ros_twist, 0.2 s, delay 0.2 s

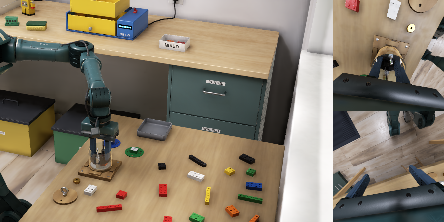R 341 -239 165, 0 0 -100, 0 100 0, 110. L 532 160 59, 0 1 -100, -99 -17 0, 35. Base. Camera 1274 -1007 946, -36 81 -46, 90 43 5

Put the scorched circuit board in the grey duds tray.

right_twist: {linear: {x: 0.000, y: 0.000, z: 0.000}, angular: {x: 0.00, y: 0.00, z: 0.00}}
right_gripper: {position: 0.110}
left_twist: {linear: {x: 0.000, y: 0.000, z: 0.000}, angular: {x: 0.00, y: 0.00, z: 0.00}}
left_gripper: {position: 0.023}
cmd_vel: {linear: {x: 0.000, y: 0.000}, angular: {z: 0.00}}
